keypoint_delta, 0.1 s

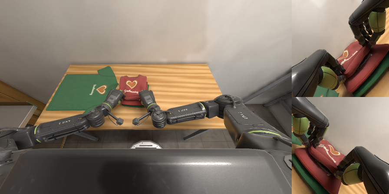R -27 524 324, -20 82 53, -31 -57 76, 0, tips 17 38 124, 17 55 126, 3 51 126, -13 47 122, -28 48 110. L -144 525 328, 13 83 54, -37 55 -75, 1, tips 13 -35 124, 21 -51 126, 3 -51 128, -13 -47 122, -28 -49 109. Base. Head 0 58. Camera 597, 0 85 53, 100 0 0

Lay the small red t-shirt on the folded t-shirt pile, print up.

R500509491499497505502502498t501529486i502480492m501489494r500501500l500500500 L499509491502498505499502498t505470487i498519492m503513493r500500500l500500500 B500500500
